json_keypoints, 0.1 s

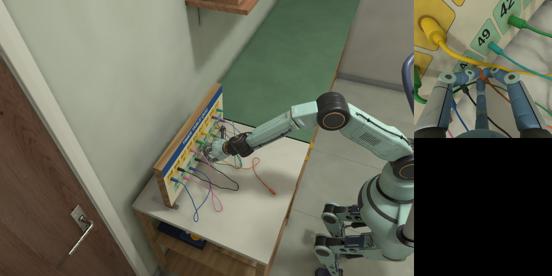R 720 150 91, 73 -15 -67, -68 -15 -71, 10, tips 0 -15 145, 11 1 145, -12 2 145. Base. Camera 259 963 1198, 33 -59 -73, -90 -43 -6
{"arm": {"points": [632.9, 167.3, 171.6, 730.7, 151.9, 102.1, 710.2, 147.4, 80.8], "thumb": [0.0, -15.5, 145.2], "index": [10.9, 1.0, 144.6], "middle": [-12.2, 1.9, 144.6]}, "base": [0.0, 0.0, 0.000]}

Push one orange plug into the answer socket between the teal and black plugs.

{"arm": {"points": [638.3, 166.7, 171.4, 732.7, 150.5, 98.4, 719.0, 147.5, 84.1], "index": [-4.1, -0.5, 137.7], "middle": [2.7, -0.6, 137.7]}, "base": [0.1, 0.0, 0.000]}
